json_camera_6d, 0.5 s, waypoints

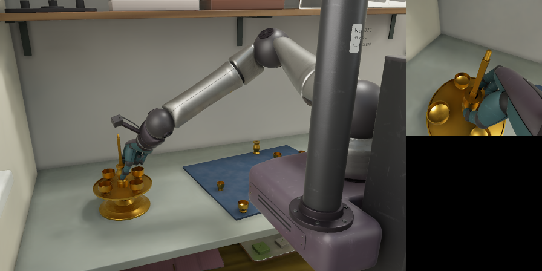R -241 109 1046, -41 89 20, -28 -34 90, 19, tips 15 23 124, 15 70 126, 7 45 63, -10 43 56, -22 42 51. Base. Camera 569, -1 -94 -34
{"arm": {"position": [-0.241, 0.109, 1.046], "rotation": [-0.867, -0.308, -0.391, -0.285, -0.337, 0.897], "gripper": 0.019, "thumb": [0.015, 0.023, 0.124], "index": [0.015, 0.070, 0.126], "middle": [0.007, 0.045, 0.063], "ring": [-0.010, 0.043, 0.056], "little": [-0.022, 0.042, 0.051]}, "base": [0.000, 0.000, 0.000]}

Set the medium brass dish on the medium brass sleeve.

{"arm": {"position": [-0.202, 0.079, 1.049], "rotation": [-0.869, -0.305, -0.389, -0.285, -0.334, 0.899], "gripper": 0.027, "thumb": [0.015, 0.018, 0.124], "index": [0.015, 0.076, 0.126], "middle": [0.006, 0.043, 0.073], "ring": [-0.010, 0.041, 0.062], "little": [-0.021, 0.040, 0.055]}, "base": [0.000, 0.000, 0.000]}
